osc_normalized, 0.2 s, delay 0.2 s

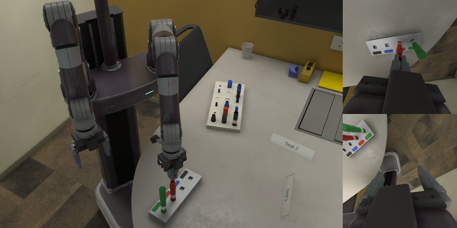R 342 -264 318, 0 0 -100, 0 -100 0, 94. L 471 -22 191, 1 1 -100, 5 -100 -1, 7. Base. Camera 1148 -443 1184, -64 40 -65, 54 84 -1

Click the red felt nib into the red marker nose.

[0.000, 0.000, 0.000, 0.000, 0.000, 0.000, -1.00, -0.013, 0.010, -0.028, 0.000, 0.000, 0.000, 1.00, 0.000, 0.000, 0.000]
